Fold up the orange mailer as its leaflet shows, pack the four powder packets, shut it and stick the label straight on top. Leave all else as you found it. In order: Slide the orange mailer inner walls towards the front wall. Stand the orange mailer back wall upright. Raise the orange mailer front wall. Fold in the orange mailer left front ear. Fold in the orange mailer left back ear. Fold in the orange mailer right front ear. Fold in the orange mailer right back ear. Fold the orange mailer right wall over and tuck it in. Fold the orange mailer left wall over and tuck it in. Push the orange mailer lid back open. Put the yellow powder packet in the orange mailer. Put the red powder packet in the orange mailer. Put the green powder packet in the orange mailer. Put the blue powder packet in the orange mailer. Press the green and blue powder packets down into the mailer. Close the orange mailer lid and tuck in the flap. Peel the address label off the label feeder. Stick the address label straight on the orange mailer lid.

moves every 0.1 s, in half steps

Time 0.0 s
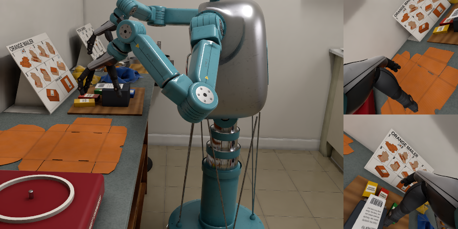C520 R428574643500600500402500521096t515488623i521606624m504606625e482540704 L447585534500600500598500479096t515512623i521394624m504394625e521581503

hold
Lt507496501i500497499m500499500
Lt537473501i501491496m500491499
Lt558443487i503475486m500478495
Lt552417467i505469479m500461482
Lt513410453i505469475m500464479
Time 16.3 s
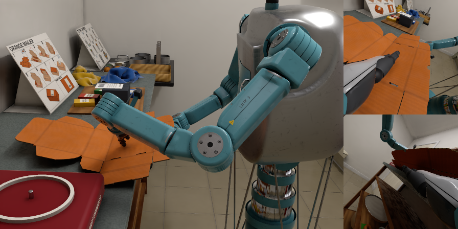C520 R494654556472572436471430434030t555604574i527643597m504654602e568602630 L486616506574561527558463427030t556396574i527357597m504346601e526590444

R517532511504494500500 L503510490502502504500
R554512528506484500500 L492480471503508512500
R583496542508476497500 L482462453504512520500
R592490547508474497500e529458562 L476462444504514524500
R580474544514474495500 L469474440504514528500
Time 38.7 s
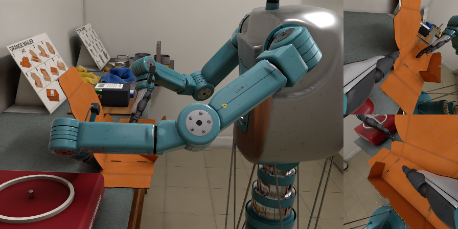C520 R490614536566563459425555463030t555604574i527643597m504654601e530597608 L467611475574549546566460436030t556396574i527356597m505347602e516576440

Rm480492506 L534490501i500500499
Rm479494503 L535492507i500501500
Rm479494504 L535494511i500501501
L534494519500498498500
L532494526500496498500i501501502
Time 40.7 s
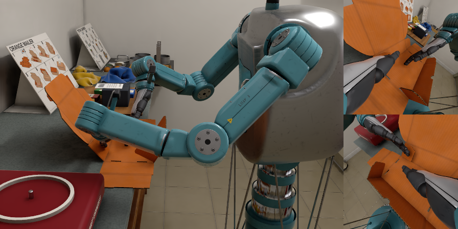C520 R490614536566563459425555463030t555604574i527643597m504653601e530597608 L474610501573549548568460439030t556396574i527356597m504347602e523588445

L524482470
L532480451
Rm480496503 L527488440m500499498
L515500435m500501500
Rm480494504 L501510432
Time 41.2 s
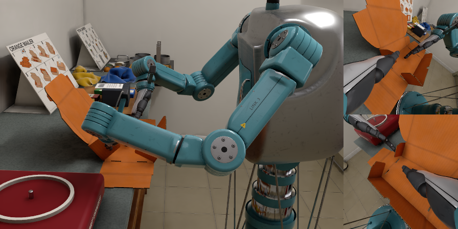C520 R490614536566563459425555463030t555604574i527643597m504654601e530597608 L480607487572549549568460439030t556396574i527356597m505346601e530588436

Rm480495503 L494512446
Rm480493504 L494506472
Rm480494503
hold
hold
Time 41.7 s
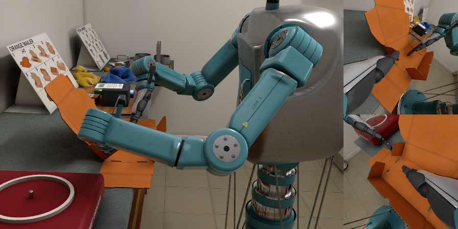C520 R490614536566563459425555463030t555604574i527643597m504654602e530597608 L480608481573549548568460439029t556396574i527356597m505347602e531587433

Rm480493504
hold
L496502502
hold
Rm480493504
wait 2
R505492508 L518480525492492499500
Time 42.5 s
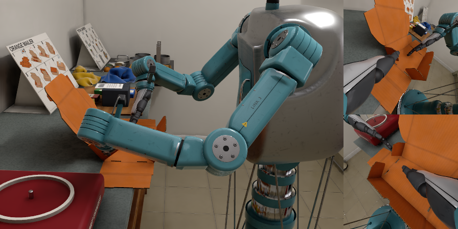C520 R490614536566563458425554463030t555604574i527643597m504653602e530597608 L480608482573549548568460439029t556396574i527356597m505347602e530587434

R505460510e472478504 L536458547484486497500
R514440523501504486500m484493504e476472528 L547448561480484496500
R523432540494504494500m503501499e492472557 L545450563480484496500
R535438559488504499500m513505497e518480577 L532464574482486495500
R544446571484502501500m515506496e542492581 L519482585484490495500
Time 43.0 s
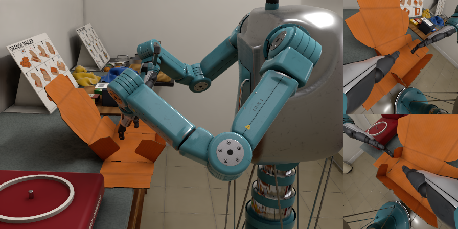C520 R496598546567558454426556463028t555604574i527643597m493650604e528592619 L490597500567556548574447458030t556396574i527356597m505347602e533589432

R550458578480502502500 L507494592486494495500
R556468580480504504500m508502499 L503502592486496495500
R564488577480504506500 L501508590486498495500
R570508575482502505500 L501516584486498497500
R574518574482500503500e629500558 L499534562490498499500
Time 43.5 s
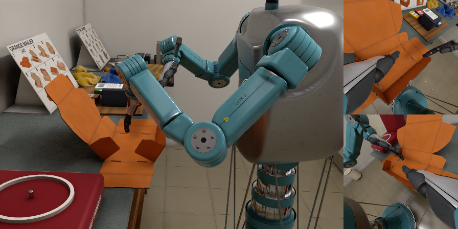C520 R512594566563552442422546457029t555604574i527643597m504653602e552592639 L490599523568559543573439467030t556396574i527356597m505347602e523589447

R572522571482502503500 L499552536496498498500
R563534563482502505500 L501560514
R552548552484500505500 L500556504
R529564532488500503500 L500546500
R505576510492500501500 L498536498
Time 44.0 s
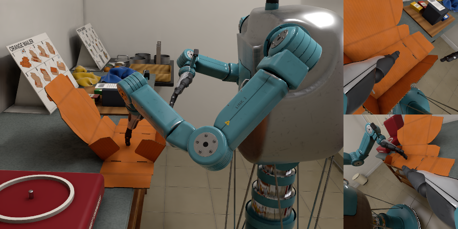C520 R525606579559546434420536453029t555604574i527643597m504653602e582591644 L490612526569559543572439468029t556396574i527356597m506347602e526593451

R492582499496500500500 L500532498
R488576499496498500500 L502536500498500498500m497499499
R480542506 L502534502m496498499
R471506512 Lm495497498
R465486513500498500500 Lm492497499
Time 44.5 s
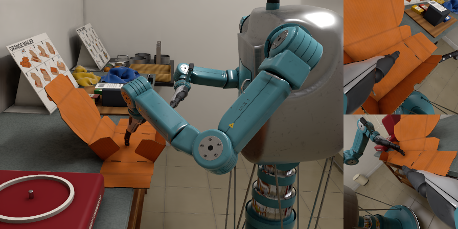C520 R520616580560544434420534451029t555604574i527643597m504653602e581595640 L490615525564563544577444469028t556396574i527356597m515350604e528594449

R463482511500494500500e458504501 Li500499499m490497498
R461484509502492500500 Lm488496496
R460484505500492500500 Lm486496496
R462484501500490500500i500501499 Lm484496496
R462486497500490500500 Lm483496495
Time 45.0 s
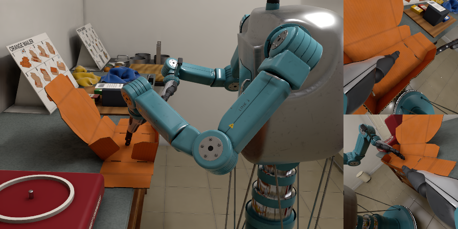C520 R512612581565545439424535444029t555604574i526643598m504653602e568595640 L490615526564563544577444468029t556396574i527355596m514348604e529594449

R463486491500490502500i501502498 Lm483496495
R467486485500490502500 L500520500m482496495
R474488480500490500500 Lm480496494
R478490476500490500500i502502497 Lm479496494
R484492473500490500500i502502497 Lm478497494
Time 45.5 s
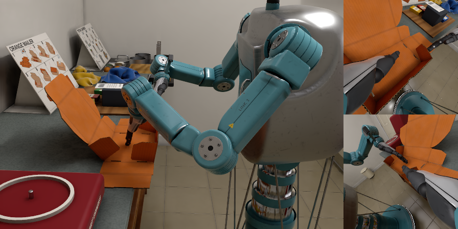C520 R505609577571545445430535438030t555604574i526644596m504653602e556595637 L490615526564563544577445467030t556396574i527355596m511348604e529594449

R490492471498490500500 Lm478497493
R496498468498492500500i502500499 Lm478497493
R500502470500492500500 Lm478497492
R504504470500492500500i500499502 Lm478497492
R510506471 Lm477497491
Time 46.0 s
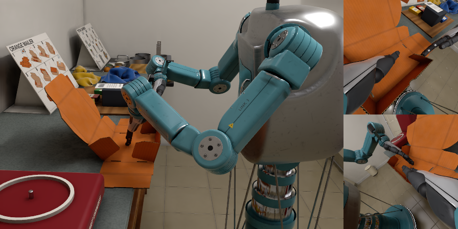C520 R506608569574545450434534433030t555604574i528645595m504653602e551597633 L490615526564563544577445466030t556396574i527355596m509348604e529594449

R514510471i498499501m501500499 Lm476497490
R518514473i499499501 Lm476496489
R520518476m501500500 Lm475496487
R519518481m501500500 Lm475496487
R511512487m501500500 Lm474494485
